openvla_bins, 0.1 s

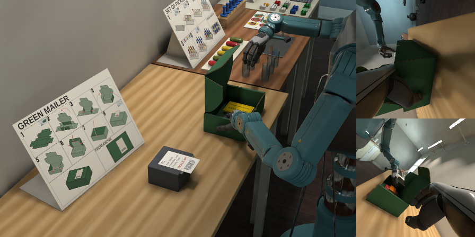R 299 -230 2017, -34 93 14, -55 -8 -83, 31, tips 15 23 124, 21 70 125, 4 70 125. L 156 30 1802, -67 33 67, -43 57 -70, 3, tips 13 -35 123, 23 -53 125, 5 -55 124. Base. Camera 1912, 0 -83 -55

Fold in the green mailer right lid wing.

112 126 133 121 128 135 83 128 128 128 128 128 128 128 128 128 128 128 128 128 128 128 0 128 128 128 128 128 128 128 128 128 128 128 128
